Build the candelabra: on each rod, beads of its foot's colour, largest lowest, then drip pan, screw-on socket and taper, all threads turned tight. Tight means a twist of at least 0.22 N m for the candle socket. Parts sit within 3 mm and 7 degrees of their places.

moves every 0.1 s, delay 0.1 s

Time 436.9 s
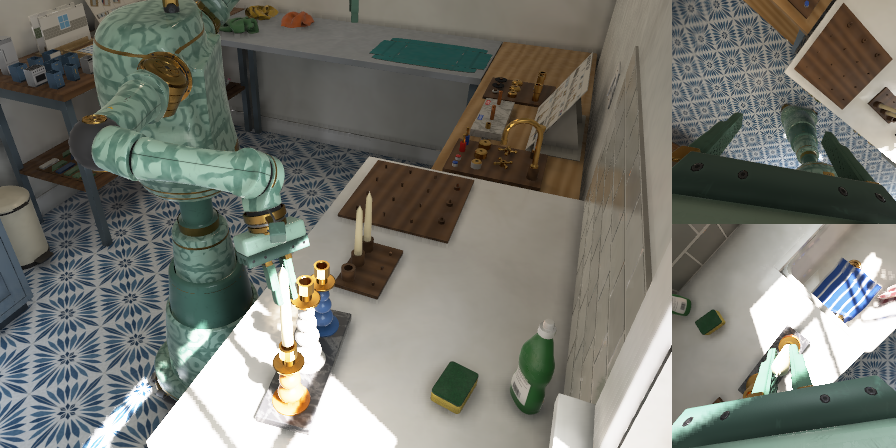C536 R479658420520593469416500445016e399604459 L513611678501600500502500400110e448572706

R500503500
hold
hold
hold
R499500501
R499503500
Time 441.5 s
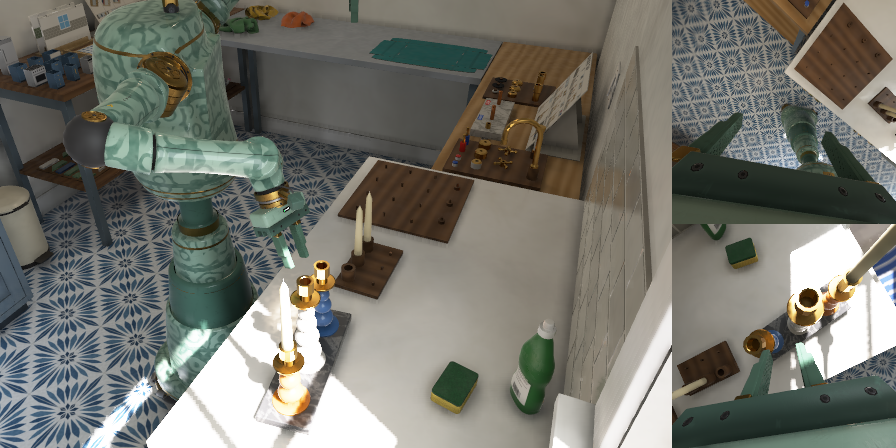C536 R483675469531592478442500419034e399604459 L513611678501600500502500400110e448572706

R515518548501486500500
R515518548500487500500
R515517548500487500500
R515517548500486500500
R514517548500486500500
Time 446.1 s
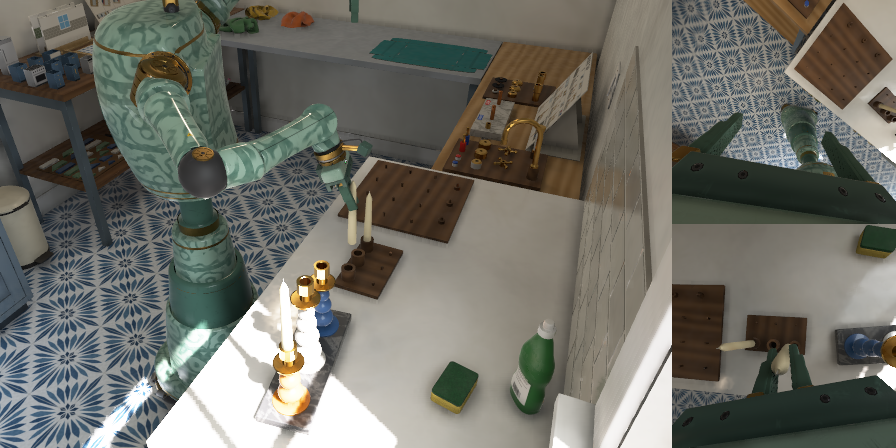C536 R509672513537592493481500402016e435622467 L513611678501600500502500400110e448572706

R481471458500513501500
R481472457500514501500
R480473457500514500500
R480475456500513500500
R480476456499513500500
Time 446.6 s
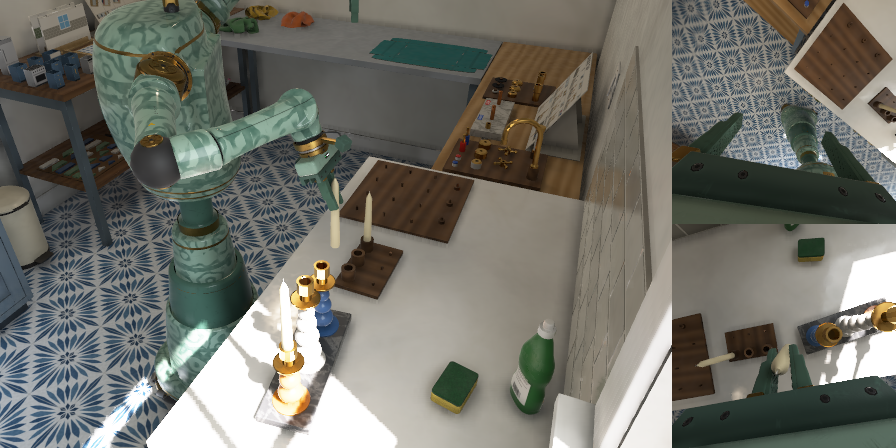C536 R498657490534593485457501410016e418613460 L513611678501600500502500400110e448572706

R480477456499513500500
R480477455500513500500
R479478455500513500500
R479480455499513500500e476494499
R480482458499512500500e481498500
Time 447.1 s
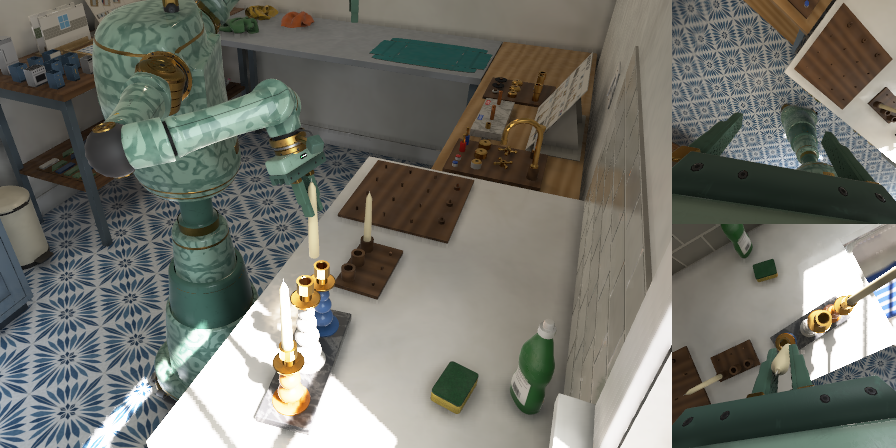C536 R487645465530593476437501423016e402607459 L513611678501600500502500400110e448572706

R482483462500511500500
R486487471500509501500
R491491481499506501500
R496495491499503500500
R499498498
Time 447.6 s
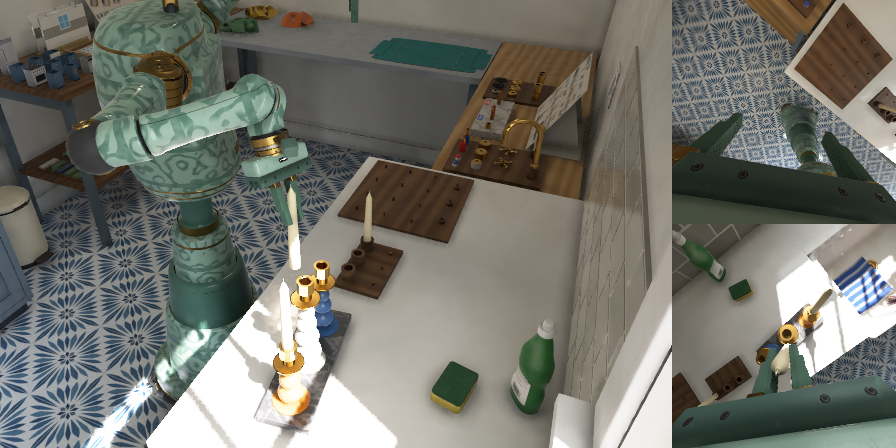C536 R481639451525593472426500432016e397606459 L513611678501600500502500400110e448572706

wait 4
R500500501
hold
hold
hold
R505501493
R510502487
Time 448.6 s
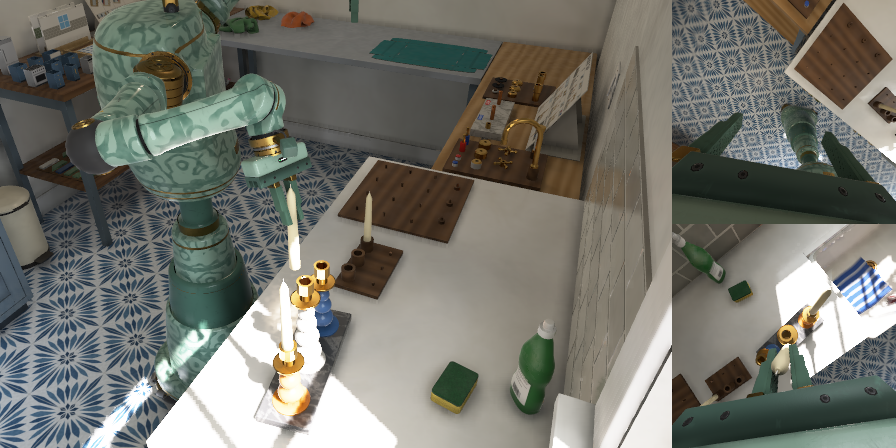C536 R482639450526593472426500432016e398606459 L513611678501600500502500400110e448572706

R511503486
R509503489
R505504494
R501505498
R499505500
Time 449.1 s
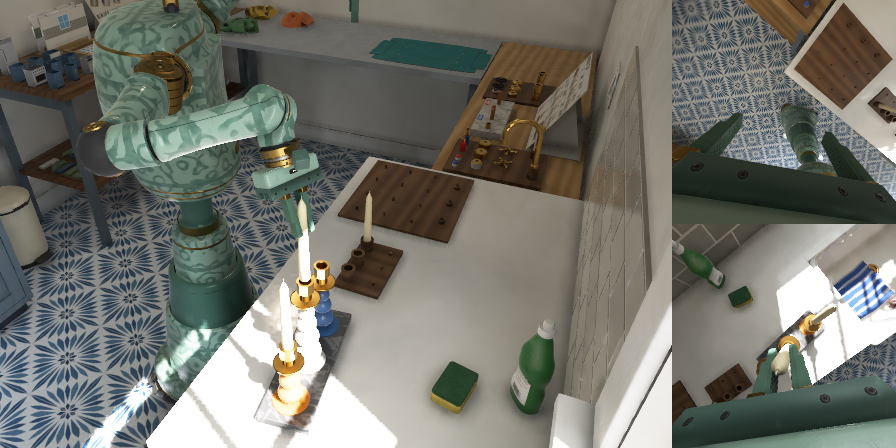C536 R486642445526593472426500432016e401607459 L513611678501600500502500400110e448572706

R499505500
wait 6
R499499500
hold
hold
hold
R499502500
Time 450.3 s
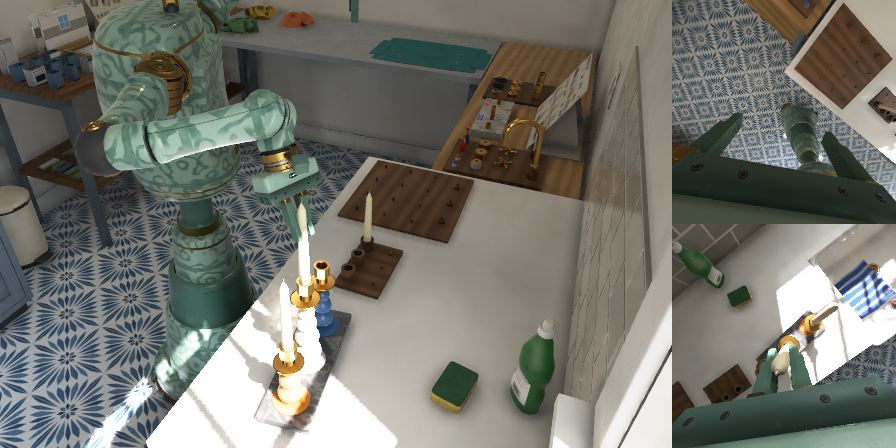C536 R486643445526593472426500432016e400607459 L513611678501600500502500400110e448572706

R499504500
R499505500
R499505500
R500505500500500501500
R500505500
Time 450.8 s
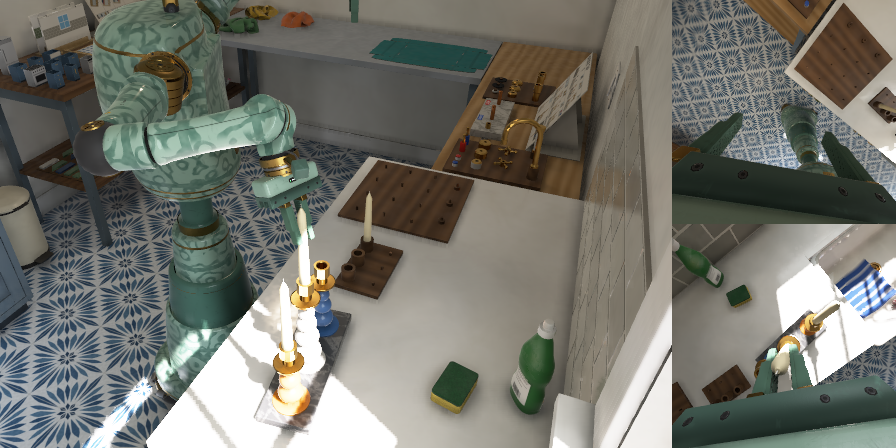C536 R486646445526593472426500432016e400607459 L513611678501600500502500400110e448572706

R499505500
R499504500
R499504500
R499505500
R499505500
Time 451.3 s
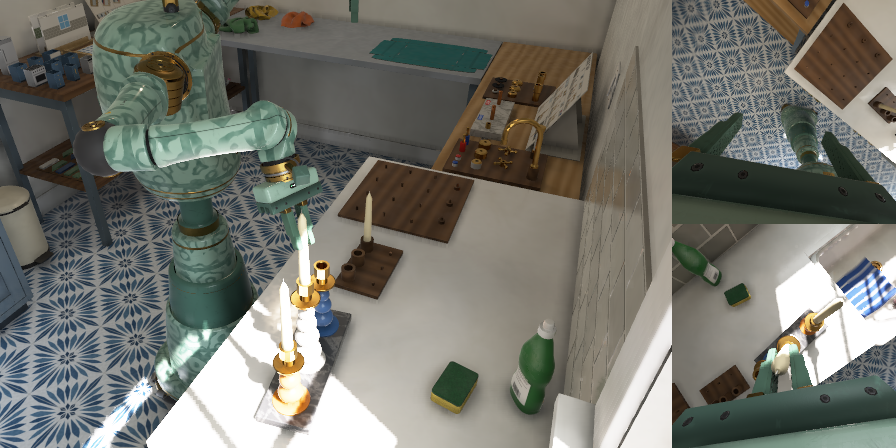C536 R486648445526593472426500432016e400607459 L513611678501600500502500400110e448572706

R500499500
hold
R500500500
R499500500
hold
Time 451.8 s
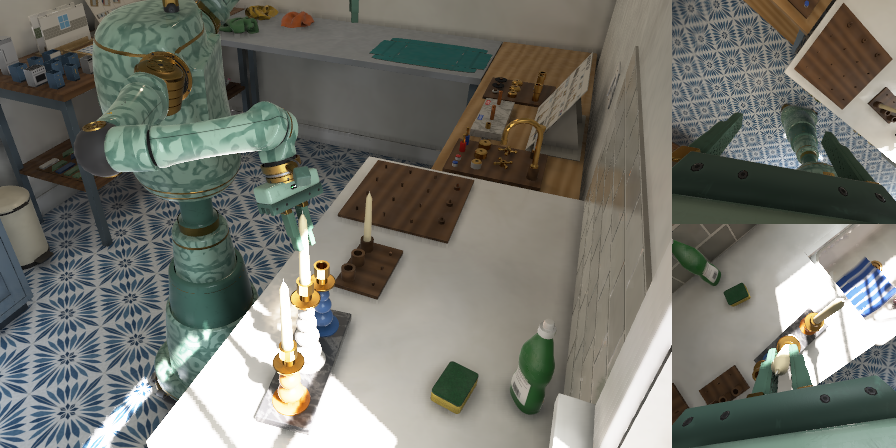C536 R486648445525593472426500432016e400607459 L513611678501600500502500400110e448572706

hold
R499500500500500500524
hold
hold
hold
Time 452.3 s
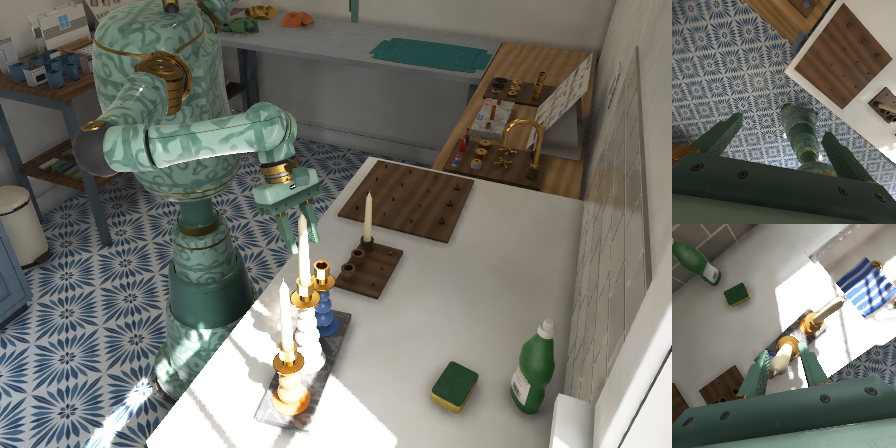C536 R486648445526593472426500432040e400607459 L513611678501600500502500400110e448572706

hold
hold
hold
hold
hold
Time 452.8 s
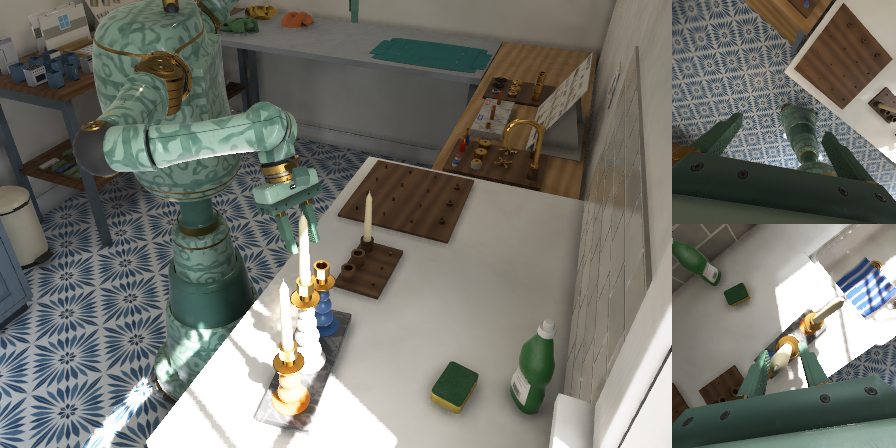C536 R486648445525593472426500432040e400607459 L513611678501600500502500400110e448572706

hold
hold
hold
R493497508
R485494517
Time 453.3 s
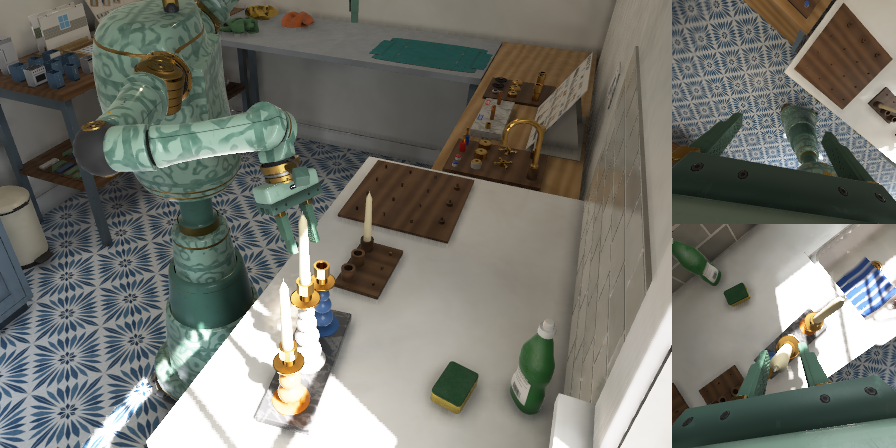C536 R485648446525593472426500432040e399607459 L513611678501600500502500400110e448572706

R480493527
R479496536500499500494
R492507542500495500500
R506519545501491500500
R514525546501490501500
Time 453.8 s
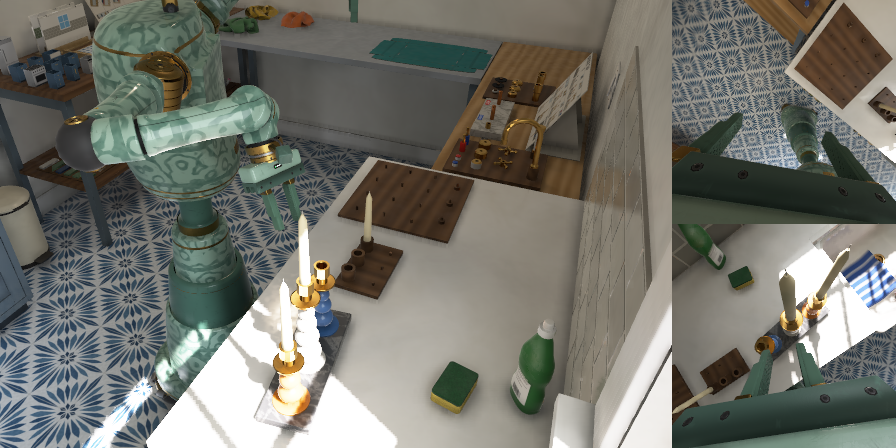C536 R479650466528592474431500427034e395605459 L512611678501600500502500400110e448572706

R516526545501490501500
R516526544501490500500
R515525545500490500500
R515525544500490500500
R516525544501490500500
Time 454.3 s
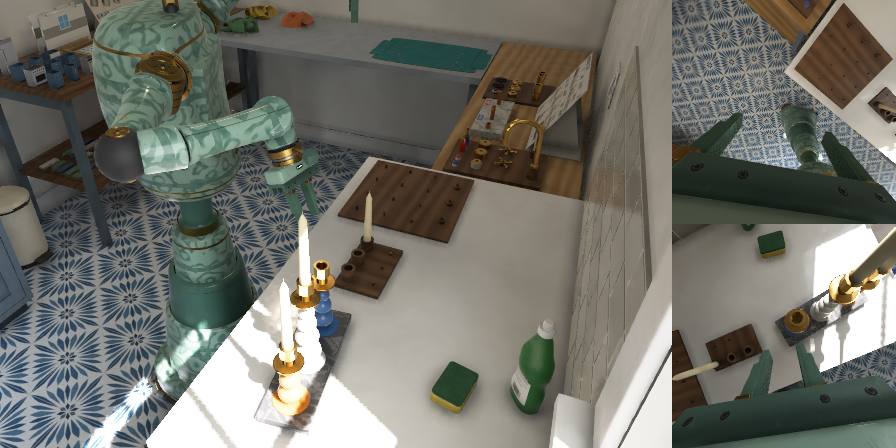C536 R488664490531593479446499416034e412611459 L513611678501600500502500400110e448572706

R516525545501490500500
R515525544500490500500e538517510
R515525544500490499500e538516513
R516524544501491499500
R516525544501490500500
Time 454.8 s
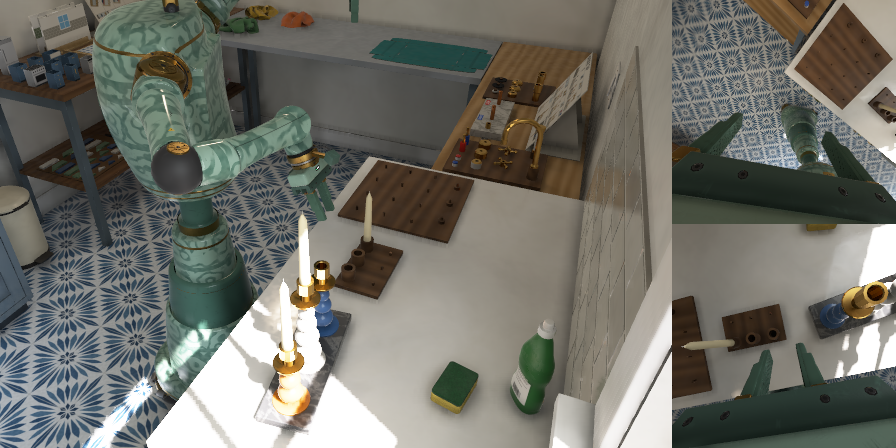C536 R497679515535593486462500407034e433621466 L513611678501600500502500400110e448572706

R515525544500490500500
R515525544500490500500
R514525543501491500500
R513523540501491499500
R512520535500492499500
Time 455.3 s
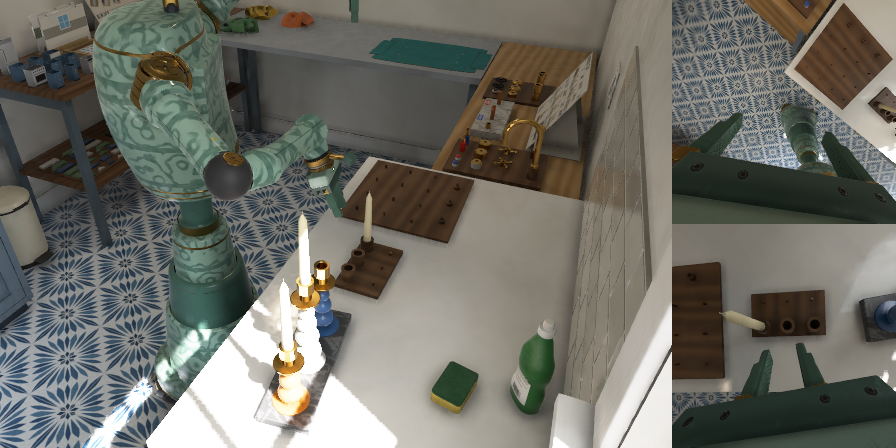C536 R505693539536593492480500402034e451633479 L513611678501600500502500400110e448572706

R509514526500494500500
R505509516500497500500
R502504507
R500501502501499500500
hold
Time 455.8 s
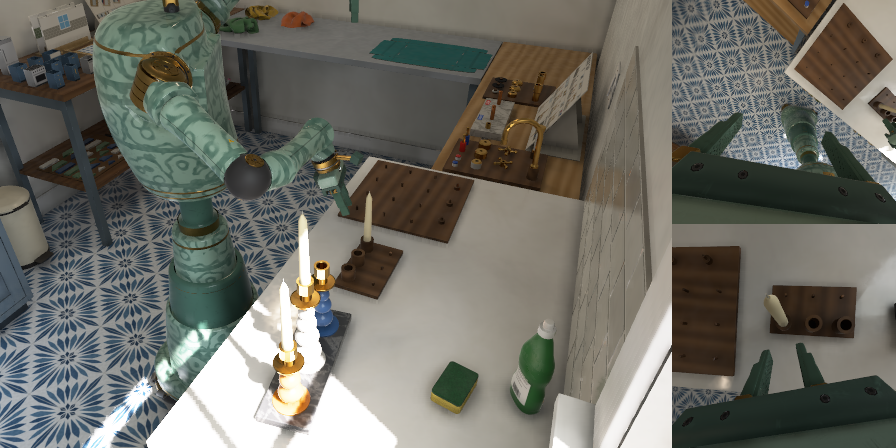C536 R508697547537593495486500401034e455637485 L513611678501600500502500400110e448572706

hold
R510502497500500499500
R521505494
R526506494
R527505495
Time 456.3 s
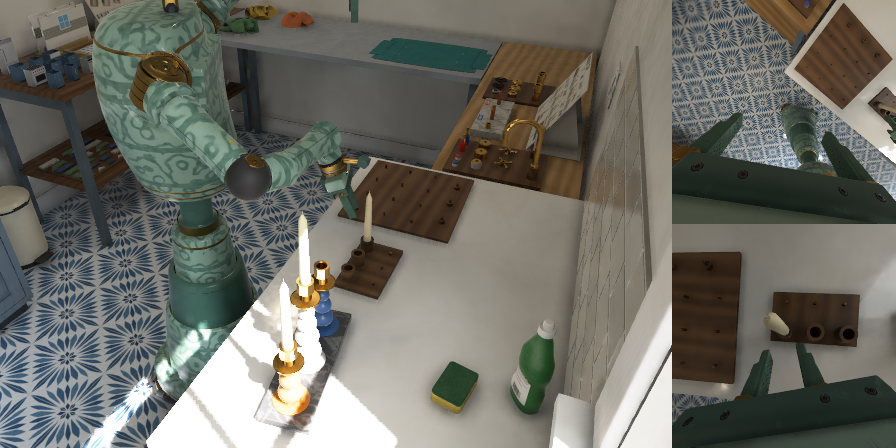C536 R515699545537593495486500401034e457638487 L513611678501600500502500400110e448572706

R522503496
R515500497
R507499499
hold
hold
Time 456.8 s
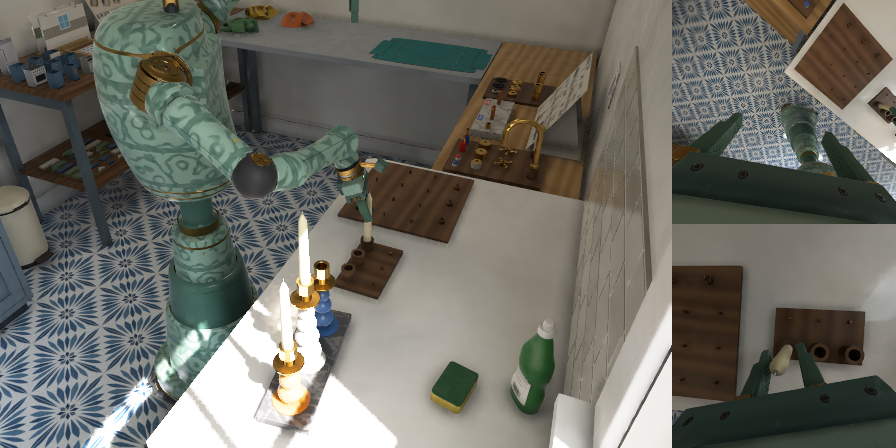C536 R523700544537593495486500401034e459638490 L513611678501600500502500400110e448572706

R499500500500500500478
hold
hold
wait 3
R500489500
R500477499
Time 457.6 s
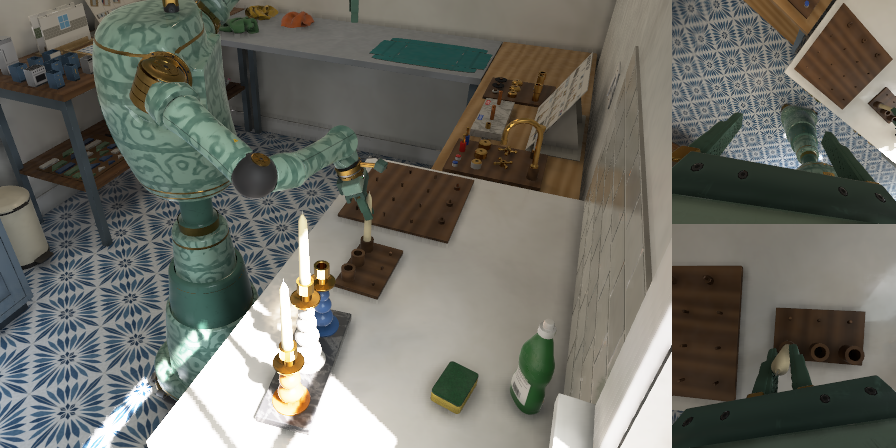C536 R523700544537593495486500401016e459637489 L513611678501600500502500400110e448572706

R498465497
R496458492500501500500
R489460480499504500500
R483467468500507500500
R479474460500509500500
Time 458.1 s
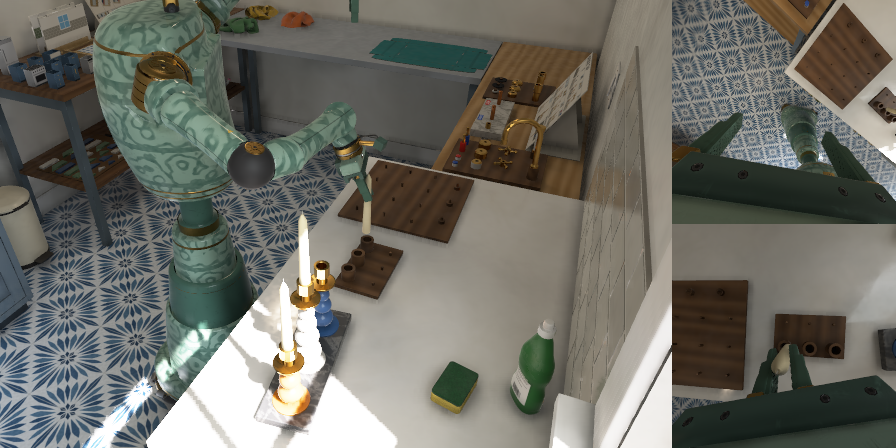C536 R519681538537593493482500402016e455627481 L513611678501600500502500400110e448572706

R477478456500510500500
R477479456500509500500
R477478455499509501500
R477479455499509501500
R477479455500509500500
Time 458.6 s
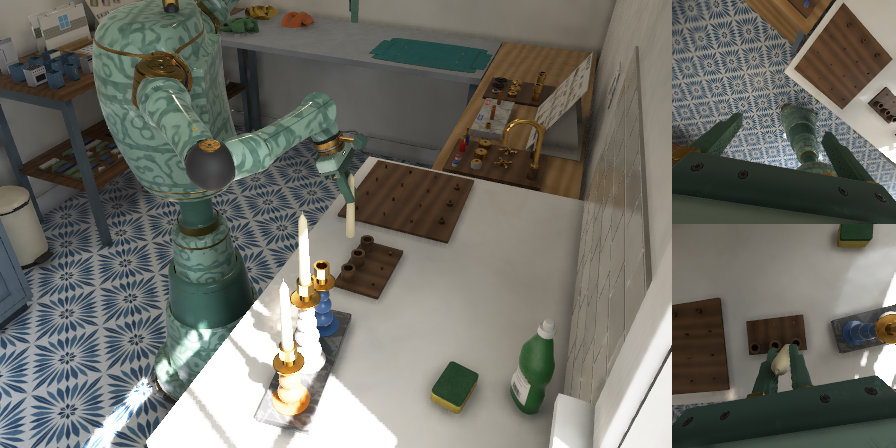C536 R508668514536593487466500406016e436619467 L513611678501600500502500400110e448572706

R476479456500509500500
R476479456500510501500
R477479456500510501500
R478480457499509500500
R479481461499508500500
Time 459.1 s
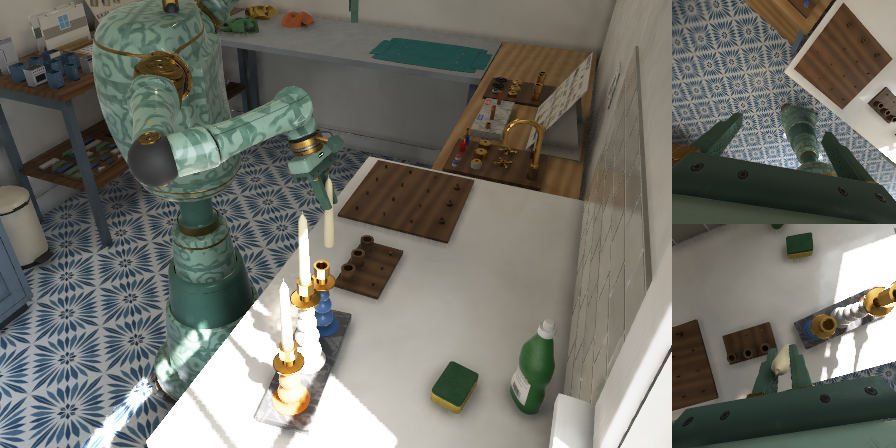C536 R495657490533593482450501414016e414611460 L513611678501600500502500400110e448572706

R481483466500507500500
R486487474500505500500
R491492483499504500500
R496496491
hold
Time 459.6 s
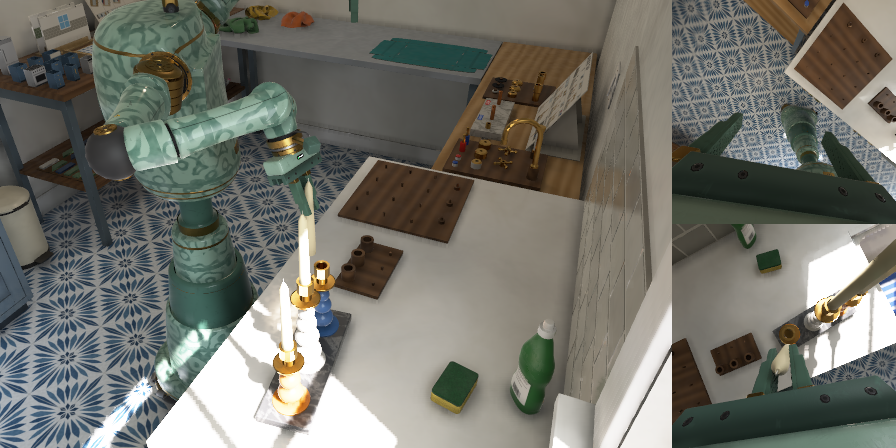C536 R487650475531592478441500419016e404608459 L513611678501600500502500400110e448572706

hold
hold
hold
R506501495
R513503490
R514504489
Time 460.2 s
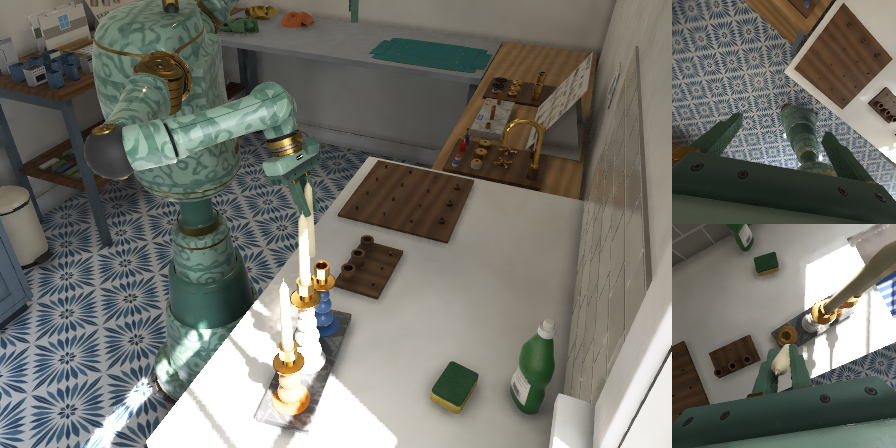C536 R489651474531592478441500419016e406609459 L513611678501600500502500400110e448572706

R511504491
R506504495500500500500
R502504498
R500505500
R499505500
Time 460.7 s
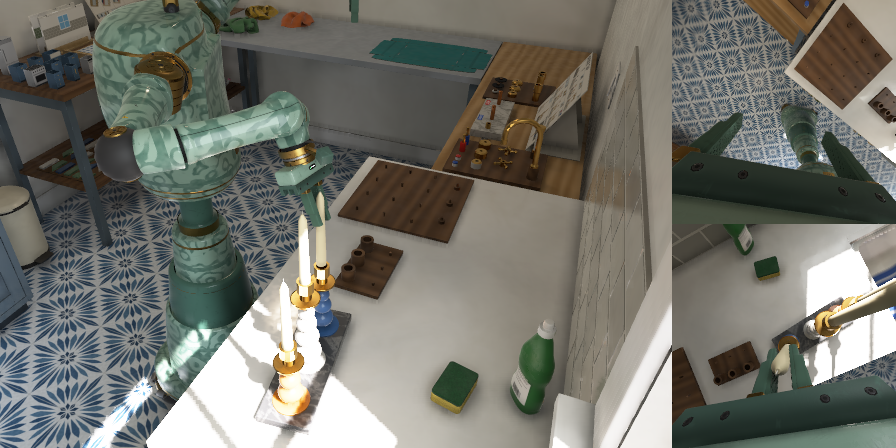C536 R494653470530593478441500419016e408609459 L513611678501600500502500400110e448572706

R499503500
hold
hold
hold
R499502500
R499504500
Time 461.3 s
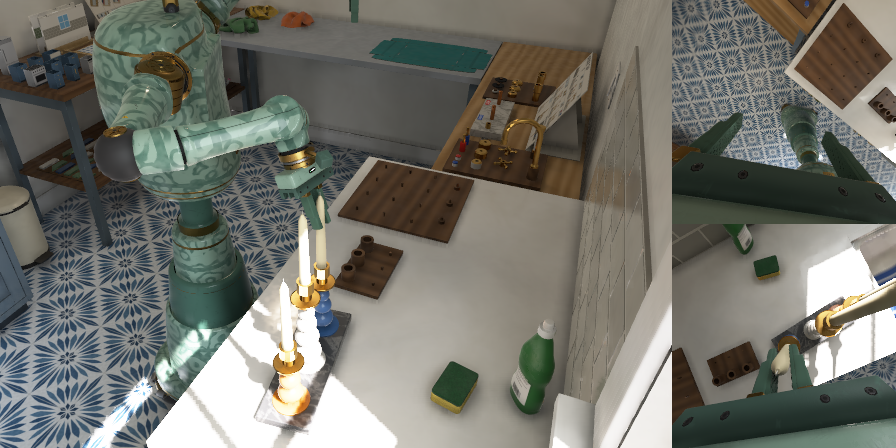C536 R493655470531593478441500419016e408609459 L513611678501600500502500400110e448572706

R499504500
R500504500
R500505500
R499505501
R499505501
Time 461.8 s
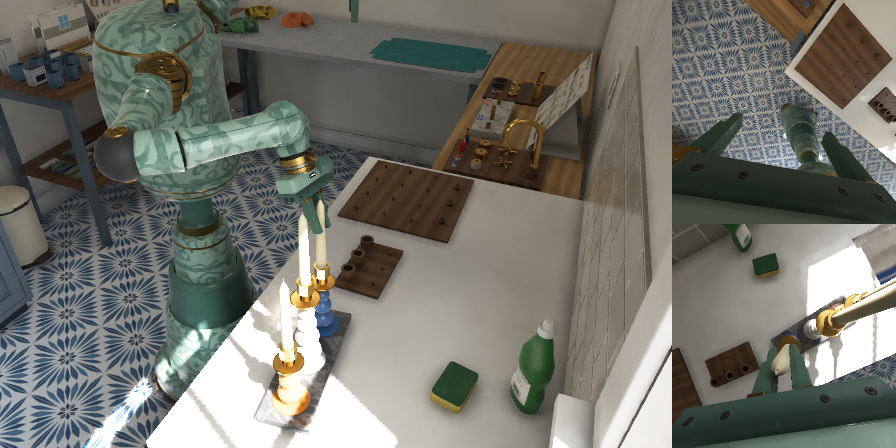C536 R493658471531593478441500419016e408610459 L513611678501600500502500400110e448572706

R499505500
R499505500
R499505500
R499504500
R500499500
